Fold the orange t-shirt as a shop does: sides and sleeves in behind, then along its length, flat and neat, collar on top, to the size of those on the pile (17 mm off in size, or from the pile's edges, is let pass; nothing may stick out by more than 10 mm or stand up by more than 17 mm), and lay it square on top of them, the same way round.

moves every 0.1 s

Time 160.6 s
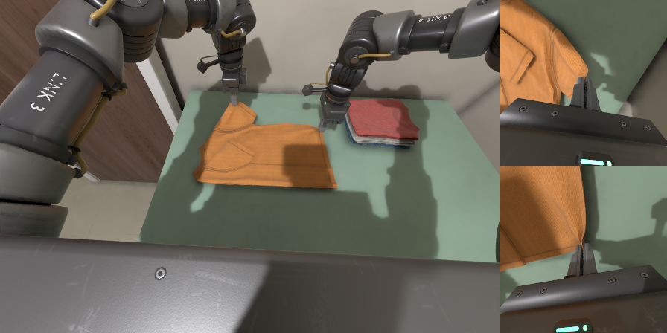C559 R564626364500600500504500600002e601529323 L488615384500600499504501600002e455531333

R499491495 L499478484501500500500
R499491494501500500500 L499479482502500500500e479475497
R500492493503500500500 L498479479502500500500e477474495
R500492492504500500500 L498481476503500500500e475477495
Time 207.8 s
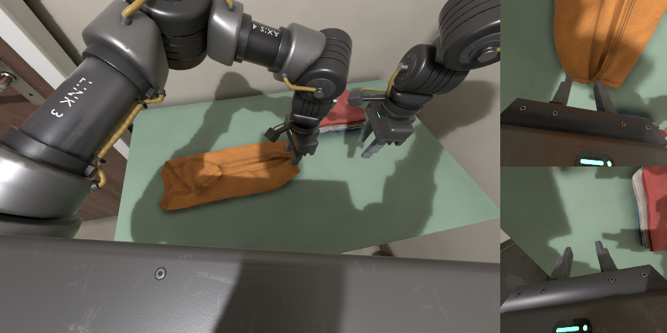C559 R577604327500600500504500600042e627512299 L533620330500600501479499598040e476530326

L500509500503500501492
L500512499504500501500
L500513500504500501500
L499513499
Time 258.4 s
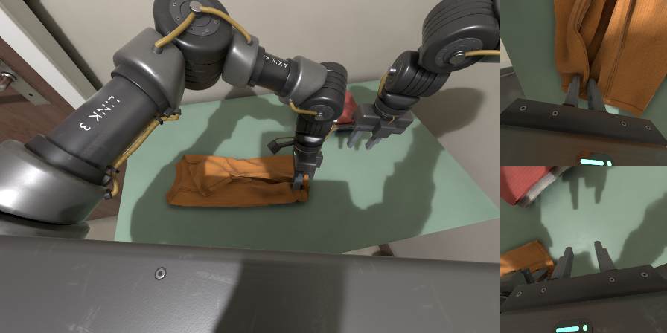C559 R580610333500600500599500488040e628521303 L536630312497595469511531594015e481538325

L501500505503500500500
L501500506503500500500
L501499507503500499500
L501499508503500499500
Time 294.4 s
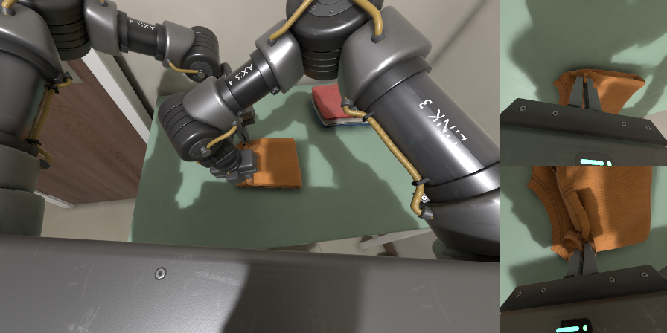C559 R501627316532594516595468500005e528529319 L500627350532594490595468501013e427531334

R501500500500500499500
hold
hold
hold
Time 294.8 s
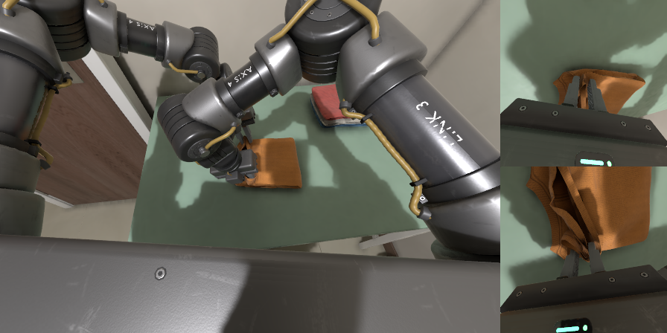C559 R501627316532593516594467501019e528530319 L500627350532594490595468501017e427531334

hold
R499500500 L499500500
R498500499500500501500 L499500500501500500500
R497499499499500502500 L497500500501500501500
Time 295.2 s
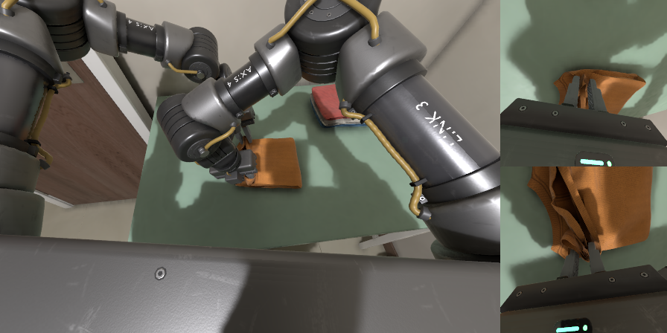C559 R501627316532594516595468501019e527530319 L499627350532594490595468500017e427531334

R496499500499500502500e501495499 L496500500501500502500
R495500500499500502500e499493498 L495500500501500503500
R493500499499501503500e499493498 L494500499501499503500
R492499499498501504500e500493498 L493499500502499503500
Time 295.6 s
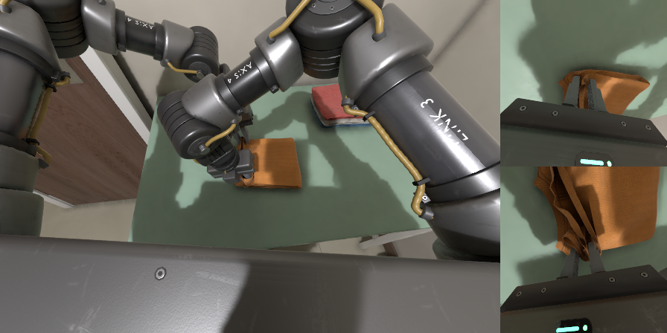C559 R498627316528595514596472500019e527528319 L497627350528596492596472501017e427530333

R491499500498501504500e501493498 L492500500502500503500
R491499500498501504500e500494498 L491499500502500504500
R490498499497501503500e500495499 L490499500502499504500
R490497498497500503500e502496500 L491498500502499504500
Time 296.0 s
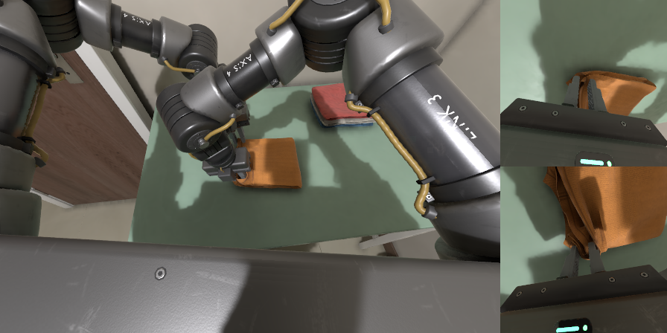C559 R495626316524596510597476500019e528526318 L494627350524597495597476501017e427527333

R491497498497500504503 L492497500502499503504
R494495499497501503500 L495495499502500503500
R497493499498501501507 L498492500502500502508
R499490499498500500500 L500489500502500502500
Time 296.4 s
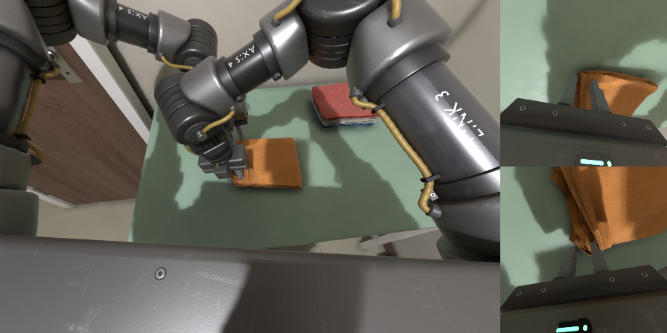C559 R492624315521598506598479501026e529524318 L491624350520598498598480501025e427524332

R499488498498500500503 L500487499502500502504
R499487498 L500487499
R500489498499500500507 L501489500501500501507
R501491498 L501491500501499501500
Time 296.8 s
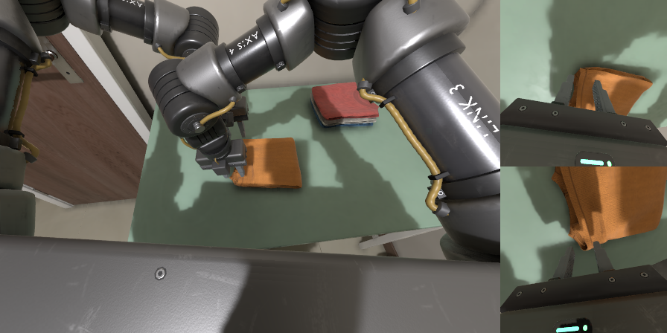C559 R492619315521598504598479501036e530521318 L491619350518598500598482500036e428520331

R501493499499500500507 L502492500502499501507
R501494499 L503494500
R502495499500501500504 L504495500502500500504
R502497499 L504497501
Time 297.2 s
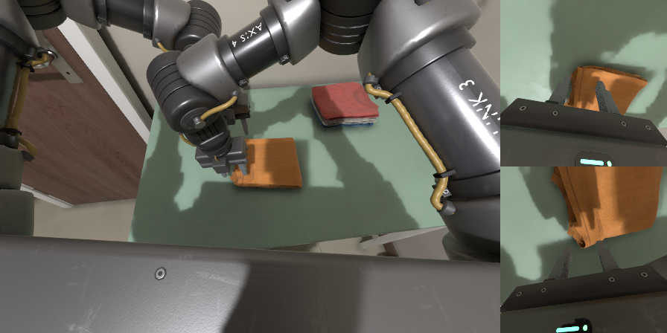C559 R492617314521598504598479500047e531520318 L493617350517598503599483501047e429518330

R502498500500500500500 L503498501501500500500
R501498500 L502498500
hold
hold
hold
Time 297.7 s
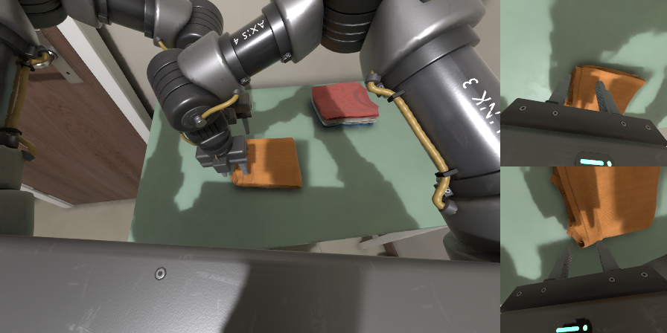C559 R492616314521598504598479501047e532519318 L493616350517598503599483501047e429518330

R500501500500500500505 L500501501501500500505
R501502499 L500502500
R501504499 L500505500500500501500
R501506499500500501500 L500506499
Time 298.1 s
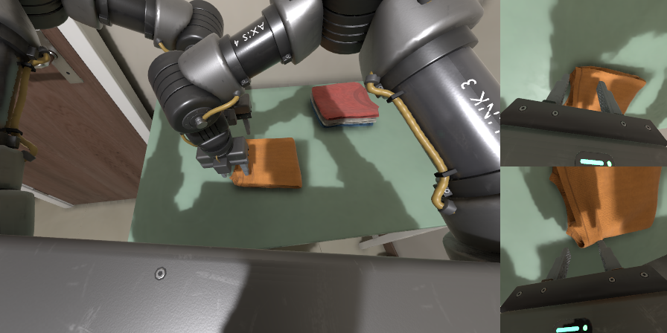C559 R493617314521598504598479501052e532520318 L493617350517599504599483500052e430518330

R501509500 L500509499500500501500
R501511500500500501500 L499510499500500501500e506504502
R500512500500500502500 L499511500500500502500e507504502
R500512499 L500512500500500502500e507505502
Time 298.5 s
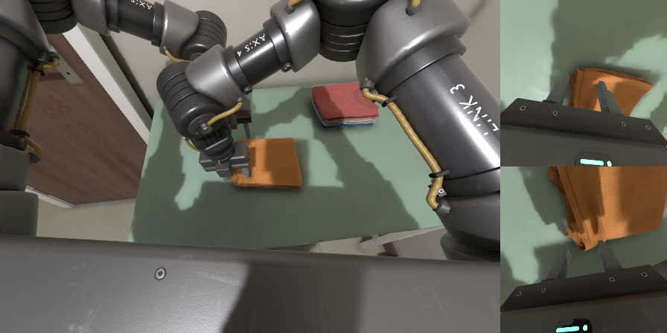C559 R493621314519598504598481501052e532523319 L493621350515599504599485500052e432520331

R501512499 L500513500500500502500
R501513500500500501500 L500513500
R500513500 L500513500500500501500
R500513500500500501500 L500513500
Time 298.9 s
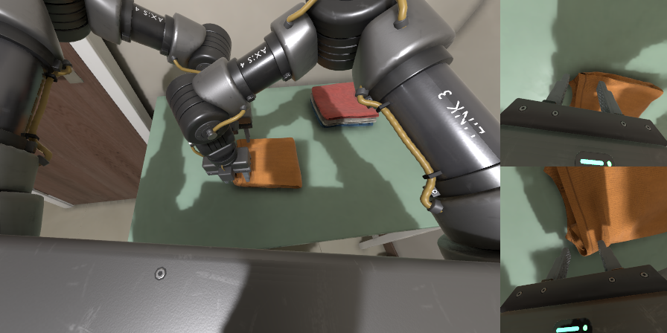C559 R493627314517598504598483500052e533527321 L493627350513599503599487500052e434524332

R499511500 L500512500
R500510500 L500511499
R500509499 L500509499
R500507500 L500507500
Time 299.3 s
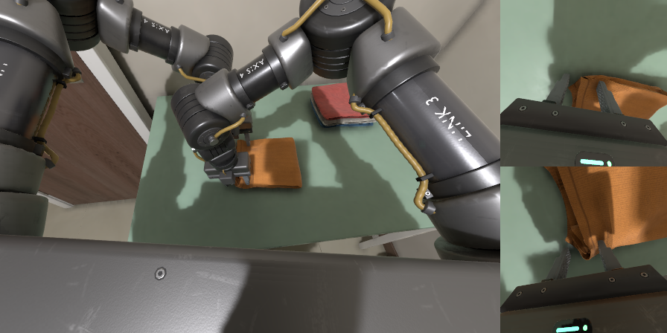C559 R493631314517599503599483501052e532530321 L493631350512599503599488500052e435527333

R500505500 L500505500
R500503500 L500504500
hold
R500503500
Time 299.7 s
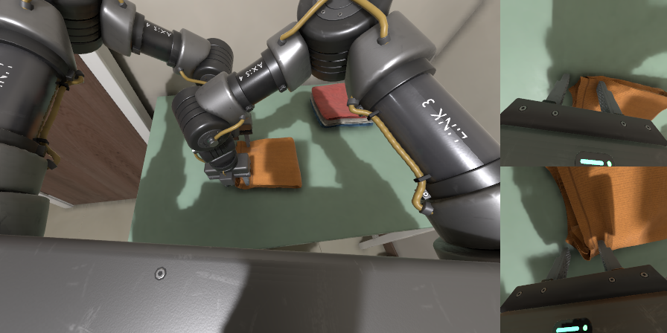C559 R493632314517599504599483500052e532531322 L493632350512599504599488500052e435528334

hold
L500502500500500500500
hold
R501503500500500499496 L500502500500500499496
R502503500500500497500 L501502500500500497500
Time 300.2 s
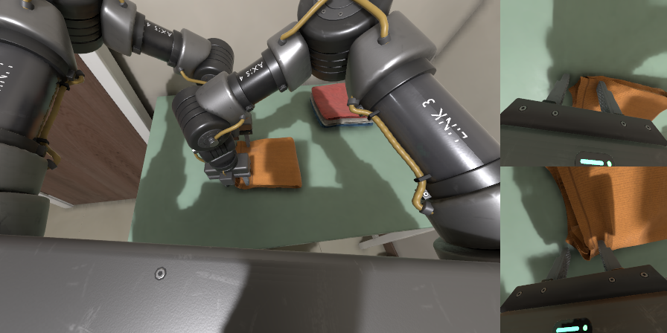C559 R493632314517599504599483500052e532531322 L493632350512599504599488500051e435528334

R503503500500500496492 L503503500500500496493
R503503500500500496500
R504503500500500496496 L504503500499500498496
L505503500499500497500
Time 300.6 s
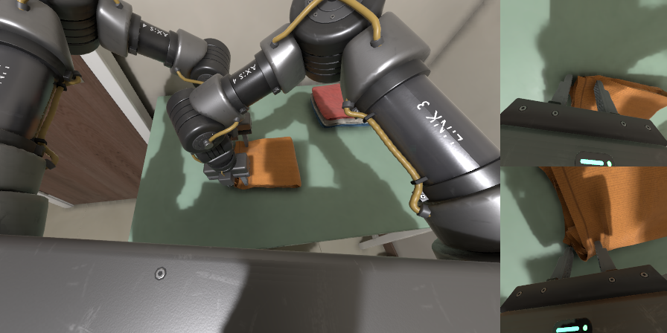C559 R494632314521598504598479500041e529531320 L493632350515599504599485501041e434529334

R505503501500500496493 L505503500500500496495
R506504501500499496500e496509500 L506503500
R505503501500499496496e497517502 L505503500500500497494
R505504500499500495500e499523504 L506503500500500496500
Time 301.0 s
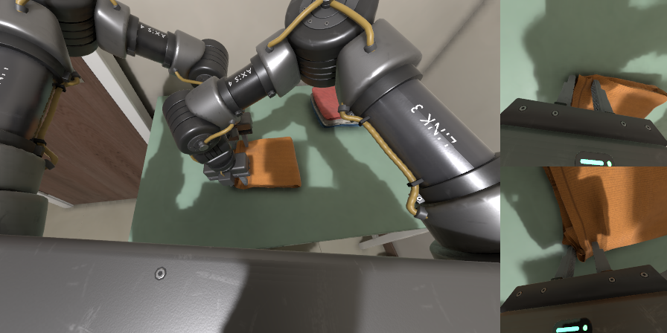C559 R495632314525597504597475501031e529534321 L494632351518598504598482500031e433529334

R505503500499500495495e497520502 L504503501500500496496
R505503500500500496500e498514501 L505503501500500496500
R505503500500500497496 L503503501500500497495
R505503500 L504503501
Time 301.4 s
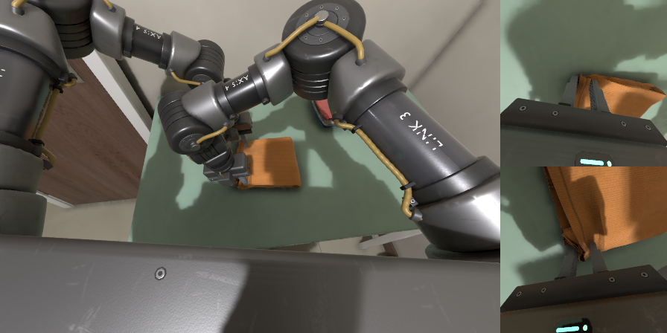C559 R496632314530595504596470500024e528539321 L495632350522598504598478500023e430530334

R504502501500500499494 L504502501500500499496
R505502501 L505502501
R504501500500500500495e499497499 L504501501500500500495
R503501500e499496499 L503501500
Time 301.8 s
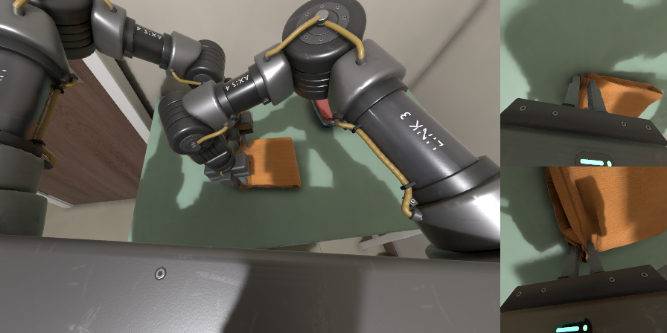C559 R496632314530595504595470500016e528538321 L496632350522597503597478500015e430530334

R502501500500500500494e499496499 L502501500500500500495
R503501500e500495499 L502501500
R503502500499500500493e500495499 L502501500500500500495
R502502500499500500493e500500500 L503501500
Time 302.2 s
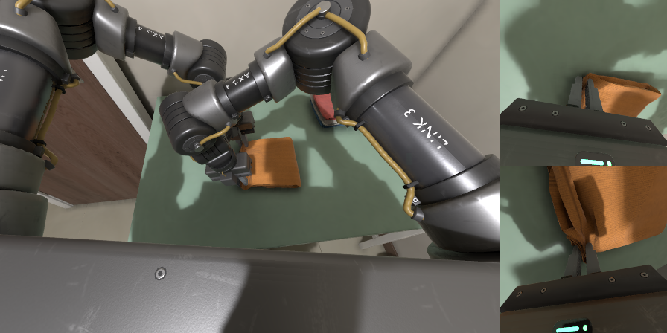C559 R497632314530595504595470500010e528536321 L497632350523597503597477500008e431530334

R502502500e500500500 L502502500
R502503500500500500495e500501500
R501503500500500500495e501503501
hold
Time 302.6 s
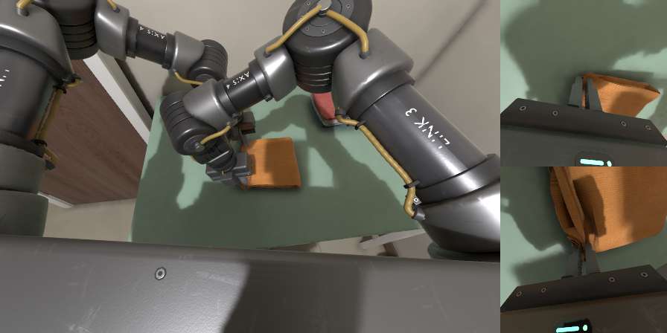C559 R497631314531595504595469500008e528536321 L498632350523597503597477500007e431531334

hold
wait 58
R501502500 L500500501
R501500500e500494499 L500499500
R501498500499500502500e501488498 L501497500500500501500
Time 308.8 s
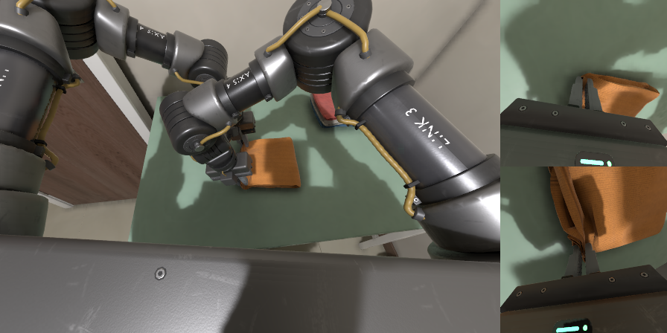C559 R497631314530595504595470500008e528535320 L498632350523597503597477500006e431530334

R502495500e506486500 L501494500500500502500
R502492500500500503500e509485501 L502491501
R502490500500500504500e508485500 L501489501500500502500
R502489500500500504500e510483500 L501488500501500502500
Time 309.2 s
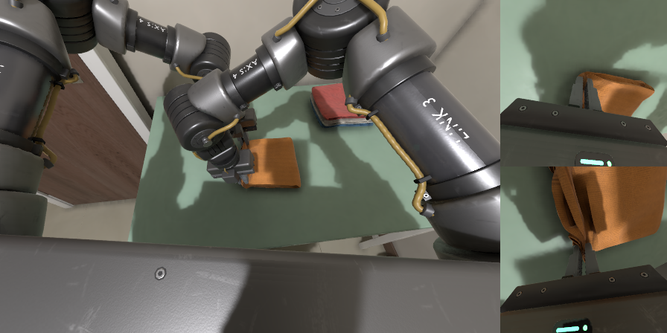C559 R498628314526596504596474500007e530529320 L498628350520598503598480500006e433527333

R502488499500500503500e509483499 L501488499501500502500
R502488499500500503500 L502488500500500502500
R502489500500500503500 L502488500500500503500
R501490500500500503500 L502490500
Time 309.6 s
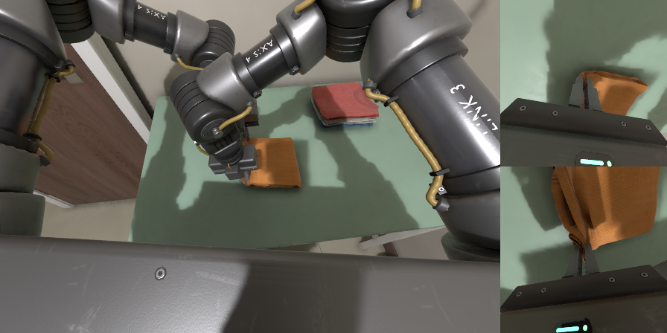C559 R499623314522598504598478500007e535523320 L499623350517598504599483500005e435523332

R501492500 L501492500500500502500
R501494500500500501500 L500494500
R501496500500500501500 L500496500
hold
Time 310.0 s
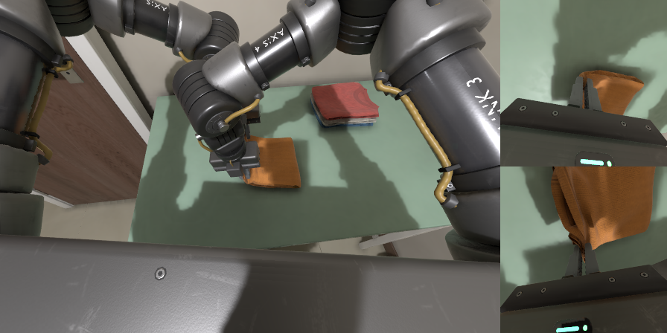C559 R499620314519598504598481501007e537521321 L499621350515599504599484500005e437521332

hold
hold
hold
R500499500 L500499500
R500498500 L501498500
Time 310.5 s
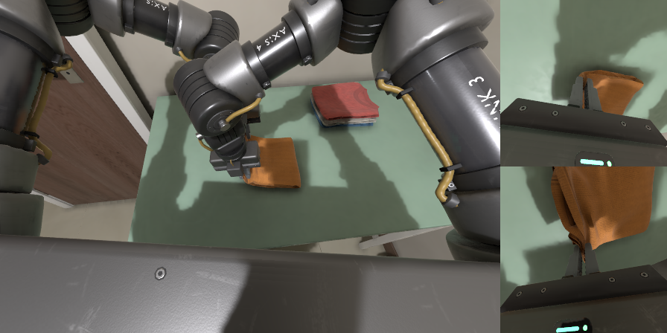C559 R499620314519598504598481501007e538521321 L499620350515599504599484500005e437521332

R500495500500500501500 L501495500
R501493499 L501493500500500501500
R501491500500500502500 L501491500
R502490500500500502500 L502489500500499502500
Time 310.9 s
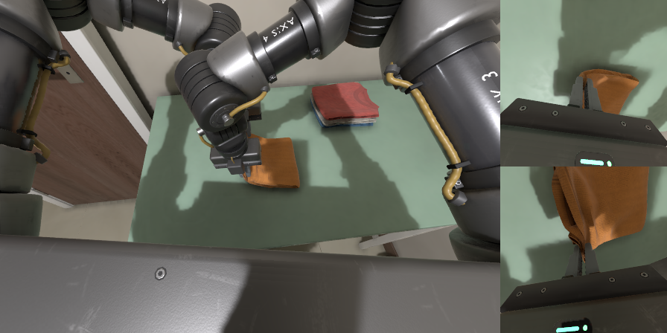C559 R499617314517598504599483501007e540519321 L500617350515599504599485500005e437519331

R502487500500500502500 L501487500e506487495
R502485500500500502500 L501485500500500502500
R501483500501500503500 L501483500501500502500
R501482500501499503500 L501482500501500502500
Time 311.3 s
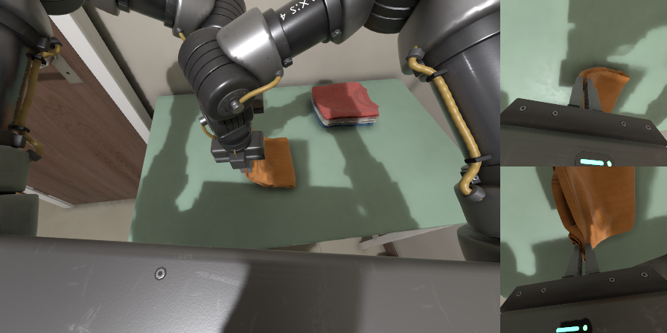C559 R500610314513599505599487501007e544514320 L500611350512599505599488501005e439513329

R502481500500499503500 L502480500500500503500
R502480500500500504500 L501479500500500503500
R502479500500500504500 L501478500501499503500
R502477501501499504500 L500478500501499503500
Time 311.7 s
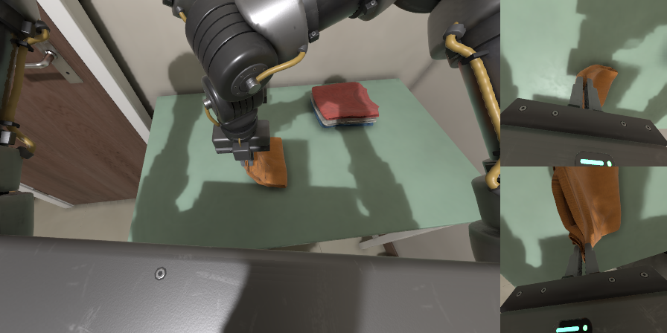C559 R501602314508600505600492502007e550509319 L500602350507600506600492502005e441507326

R501476501501498503500 L500476501500499503500
R501476501500498503500 L499475501500498503500
R501475501500498503500 L498475501500497504500
R501474502500497504500e516482492 L498475502501497504500
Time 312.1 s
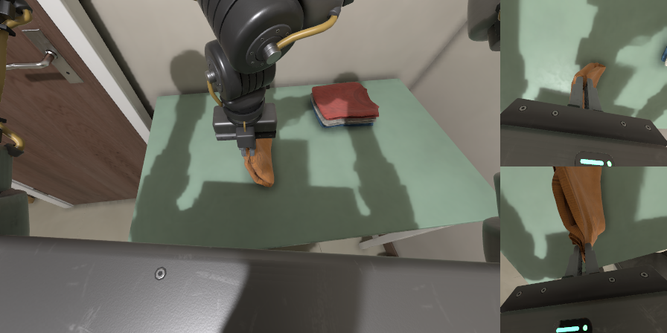C559 R501591315503600506600497505007e556503317 L500592351502600506600497505005e444501322

R501475502500497504500 L498475502501497503500
R501475503500497504500 L497475502500497503500
R500476503501497504500 L496476503500497504500
R500478503501497503500 L495478504500497504500
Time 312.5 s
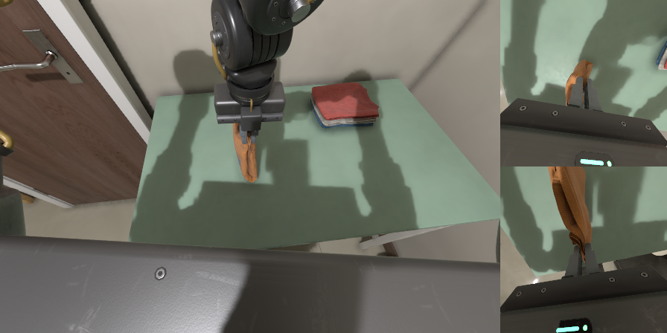C559 R502581316497600507600502509007e563497314 L499582352497600506600502509005e447495318

R500479503500496503500 L495478504500496503500
R499480504500495503500 L494480503500495503500
R498481505500494503500 L493482503501494503500e506488489
R498482505500493502500 L492483503501494502500
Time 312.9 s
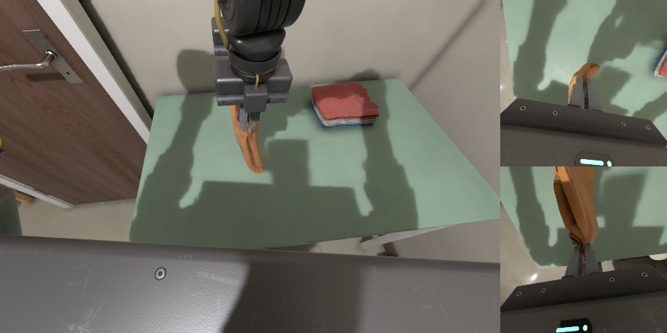C559 R501573318493600506598506516007e567493311 L496573354493600507598506517005e449490314

R498484504500494502500 L491483504500494502500
R498486505500494502500 L490485504500494502500
R498487505500495502500 L491487504500494502500
R498488505500495502500 L492489503500495502500
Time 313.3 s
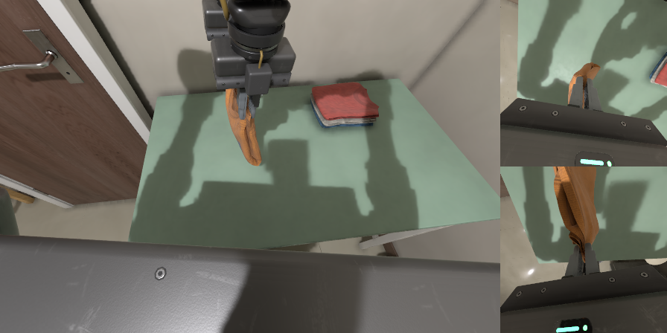C559 R500567320490599506597509524007e569490309 L492567355490599506596508525005e450487311

R498490504500496502500 L492490503500496502500
R498492504500496501500 L493491502500497502500
R498493503500497501500 L494493502500497501500
R499494503500498501500 L495495502500498501500
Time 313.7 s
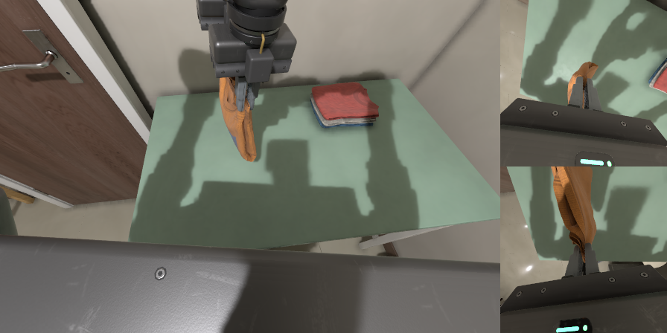C559 R500564321488599505595510529007e570489309 L489564356488599505595510529005e451485310

L496496502
R500498501500499500500 L498497501500499500500
hold
hold
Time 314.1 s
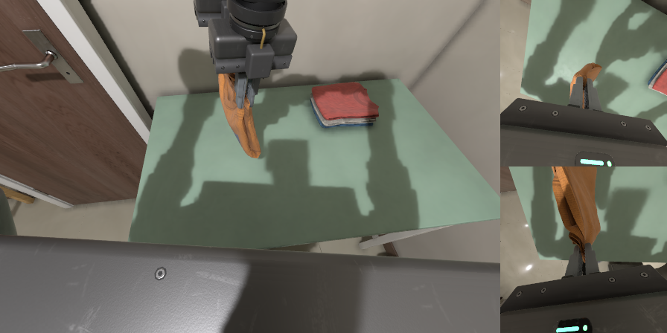C559 R500563322488599505595510530007e570489308 L488563357488599505595510530005e451485309

hold
hold
hold
hold
